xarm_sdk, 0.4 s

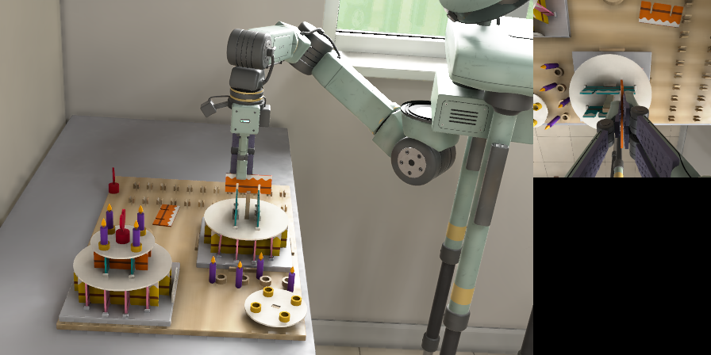R 586 228 971, 0 0 -100, 21 -98 0, 2. Camera 336 1499 1570, 14 -89 -43, -98 -19 7
arm.set_servo_cartesian([585.7, 228.0, 971.2, 179.8, 0.0, 12.0])
arm.set_gripper_position(14)

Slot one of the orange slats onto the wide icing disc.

arm.set_servo_cartesian([586.0, 228.7, 963.7, 178.9, 0.0, 12.0])
arm.set_gripper_position(0)
